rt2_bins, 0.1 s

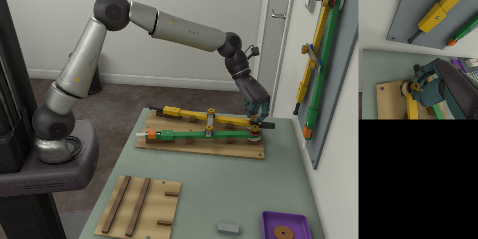R 665 15 65, 0 1 -100, 57 -82 -1, 15, tips 14 31 124, 24 61 126, 6 60 125, -10 42 56, -22 41 51. Base. Camera 335 -785 593, 9 83 -54, 99 -12 -1

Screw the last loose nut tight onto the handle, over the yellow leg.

0 128 127 128 127 128 90 254 127 125 129 129 130 128 128 130 129 128 128 128 128 128 128 128 128 128
